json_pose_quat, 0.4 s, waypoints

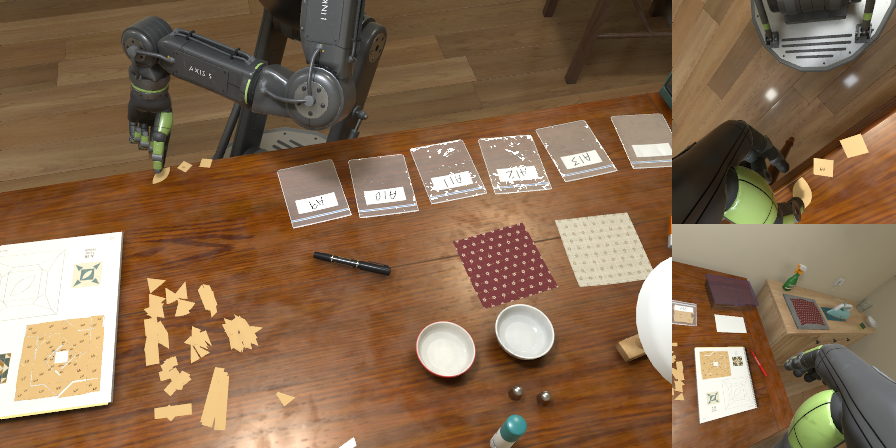R 449 72 514, 0 0 -100, 100 0 0, 96, tips 15 -12 123, 21 106 124, 4 106 125, -13 107 122, -28 104 102. L 351 35 3, 68 37 -63, 41 53 75, 17, tips 15 -24 124, 15 -69 125, 6 -43 74, -10 -40 66, -22 -39 60. Camera 749 675 846, -46 -30 -83, -55 83 0
{"right": {"position": [0.449, 0.072, 0.514], "rotation": [0.000, -0.707, -0.708, 0.001], "gripper": 0.096, "thumb": [0.015, -0.012, 0.123], "index": [0.021, 0.106, 0.124], "middle": [0.004, 0.106, 0.125], "ring": [-0.013, 0.107, 0.122], "little": [-0.028, 0.104, 0.102]}, "left": {"position": [0.351, 0.035, 0.003], "rotation": [0.266, 0.352, 0.832, 0.336], "gripper": 0.017, "thumb": [0.015, -0.024, 0.124], "index": [0.015, -0.069, 0.125], "middle": [0.006, -0.043, 0.074], "ring": [-0.010, -0.040, 0.066], "little": [-0.022, -0.039, 0.060]}}

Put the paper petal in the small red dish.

{"left": {"position": [0.351, 0.038, -0.004], "thumb": [0.015, -0.025, 0.124], "index": [0.015, -0.070, 0.125], "middle": [0.006, -0.044, 0.074], "little": [-0.021, -0.039, 0.060]}}
